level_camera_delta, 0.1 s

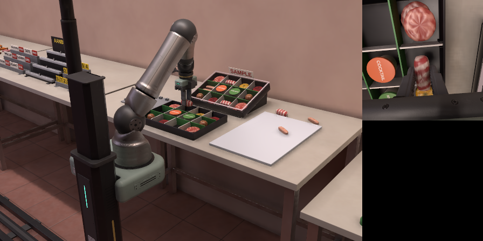R 7 695 1864, 0 100 0, 65 1 76, 25. Base. Camera 762, -1 39 92, 100 3 0

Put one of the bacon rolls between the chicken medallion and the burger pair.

R500503500500500500499
